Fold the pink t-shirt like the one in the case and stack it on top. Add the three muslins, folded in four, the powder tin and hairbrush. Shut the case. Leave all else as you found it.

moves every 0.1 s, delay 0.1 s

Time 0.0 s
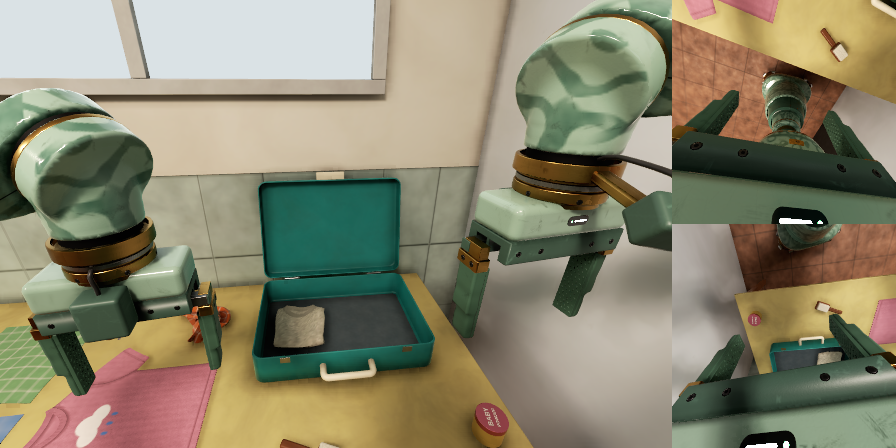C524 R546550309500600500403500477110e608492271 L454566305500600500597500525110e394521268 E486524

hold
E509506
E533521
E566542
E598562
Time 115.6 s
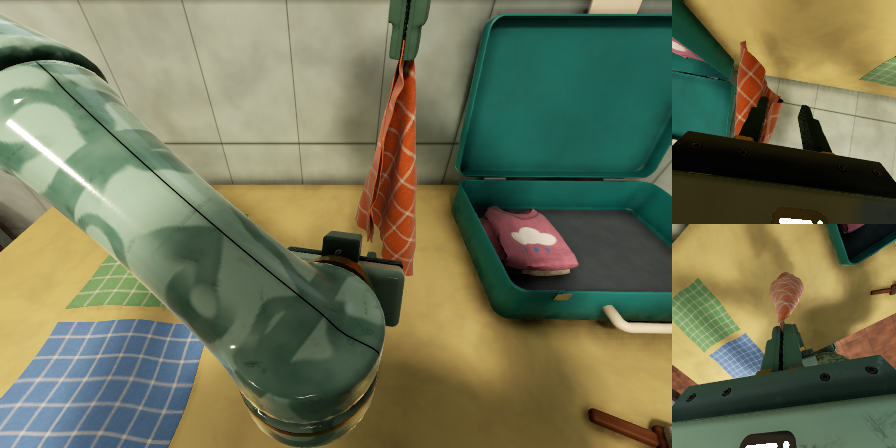C542 R518516331500600509594503465002e568481278 L506570315515557581402500518039e440506297 E500542

hold
hold
hold
hold
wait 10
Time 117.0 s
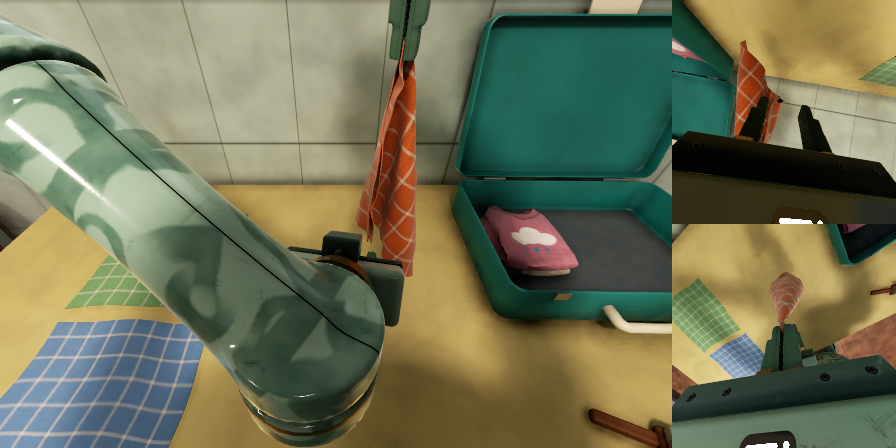C542 R518516331501600509594503465002e568481278 L506570315515557581402500518039e440506297 E500542

hold
hold
hold
hold
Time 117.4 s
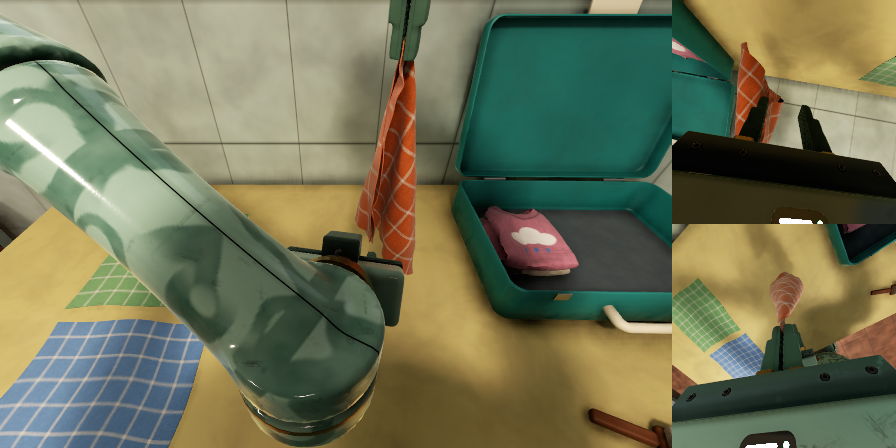C542 R518516331501600509594503465002e568481278 L506570315515557581402500518039e440506297 E500542

hold
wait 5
R497499499499504502500 L491500498498504504500e488492496
R494500498498507504500 L481501497496508507500e474487492
R491500498498507505500 L478501496495509507500
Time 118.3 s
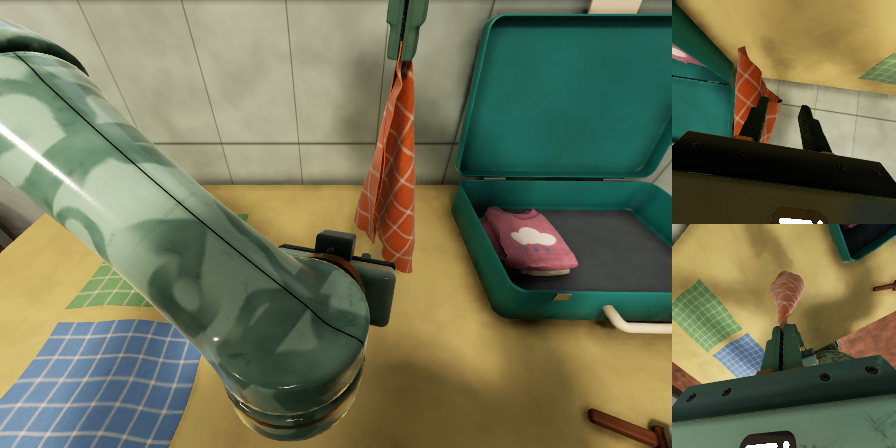C542 R517517331499600508592504462002e567481278 L503571315516560579403497522039e437504296 E500542

R491500498498508505500 L478501496495510508500
R491500498498508504500 L478501497495509508500
R490499497498508504500 L478500497495509508500
R489499497498508505500 L478500497495509508500
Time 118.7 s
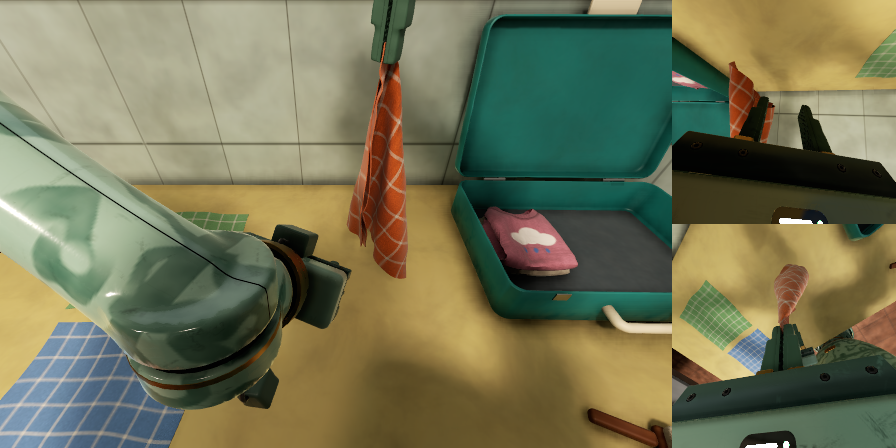C542 R513517331492600505586509449002e567483280 L492571313520569570409487539039e418503292 E500542

R489500497498508505500 L478501498495509508500
R490501497498508505500 L479501498495509508500
R489500496498508505500 L479501498495509508500e471499484
R488500496498508505500 L478500499495509508500
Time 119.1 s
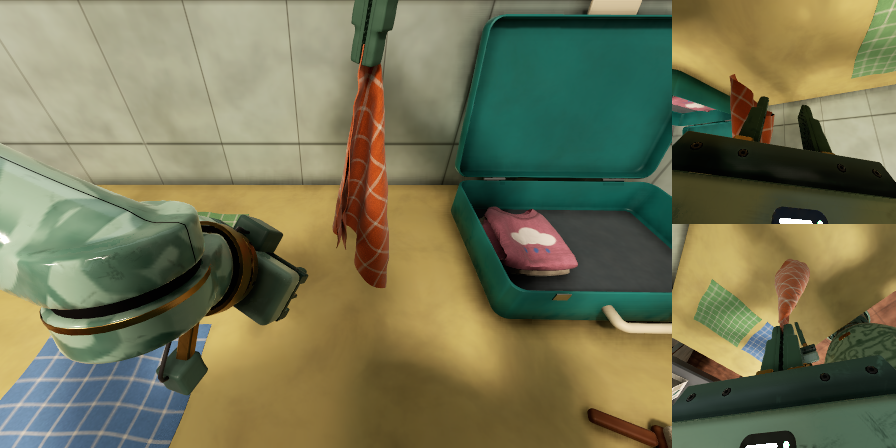C542 R508517329485599503578514439002e567484281 L482572312521576561417480553039e405503286 E500542

R487500496498508504500 L477500498495509508500
R487500496498508504500 L477501497495509507500
R487500495498507505500 L478501497495509507500
R487500495498507505500 L478501498496509508500
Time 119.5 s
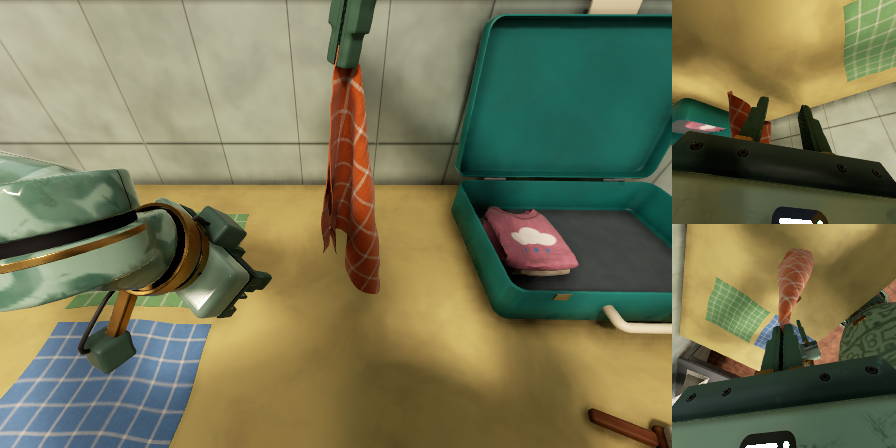C542 R502517328479598502569517429002e567485282 L472572311520583552429476566039e393505277 E500542

R487500496498508505500 L478500498496510508500
R486501496498508505500 L477500498495510508500
R486501495498508504500 L477501498495509508500
R486500495497509504500 L477501498494508508500
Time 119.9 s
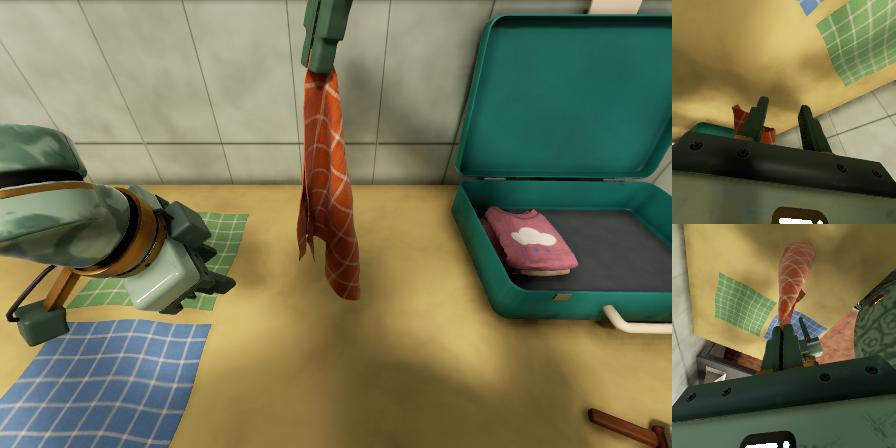C542 R496518326472596502558518421002e566486283 L462573311517588544443473577039e385506270 E500542

R486500495497509505500e497499500 L477500498494507507500
R485501495497510505500e498500500 L478500500493506506500
R484501493496511505500 L478501500492504505500
R483502493495511505500 L477501501492503504500
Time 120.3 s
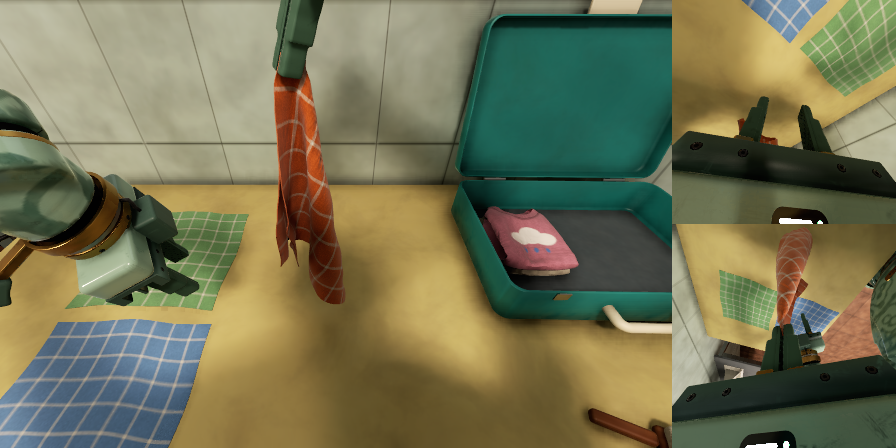C542 R489518324466594501544517412002e565486283 L452573310513594532452477585039e380508264 E500542

R482502492495511505500 L477502502492503504500e492509494
R481503491495511504500 L477502503492503504500e493511497
R481503490495511504500 L478502503492503504500e494510498
R481503490496512505500 L477503504493503504500
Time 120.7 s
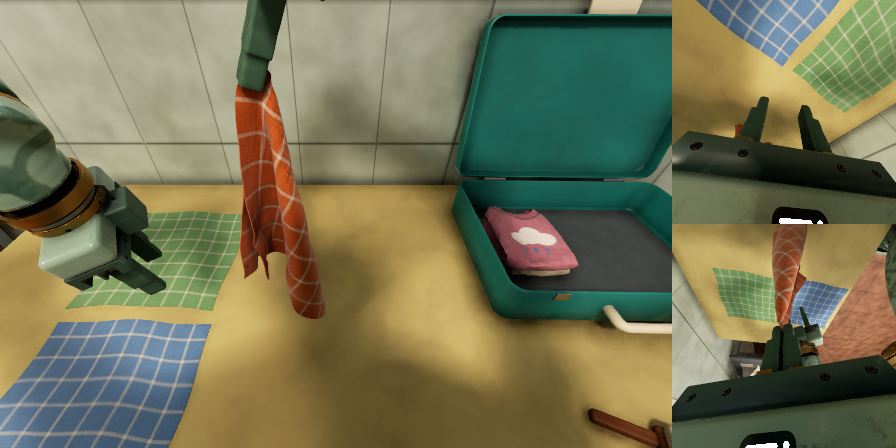C542 R481520320460592501527512405002e563487284 L442575312509598519458486590039e377513262 E500542

R480504489496512505500 L477503505493503505500
R480504489495511505500 L478502505492504505500
R479504489495511505500 L478502506492504504500e500504503
R479503489495511505500 L478502506492503504500e500505504
